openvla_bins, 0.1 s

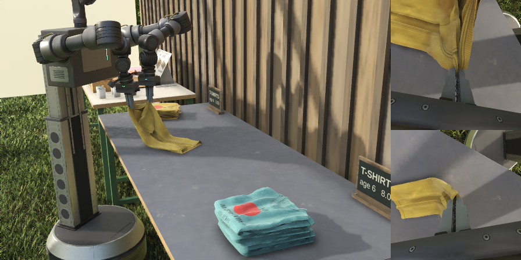R -310 -114 2049, 12 93 35, -84 -9 53, 3. L -231 -154 2166, 2 98 19, -85 -9 53, 4. Base. Camera 673, -3 -96 -29

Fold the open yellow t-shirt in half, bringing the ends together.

130 128 126 128 128 128 6 130 128 127 128 128 128 6 128 128 128
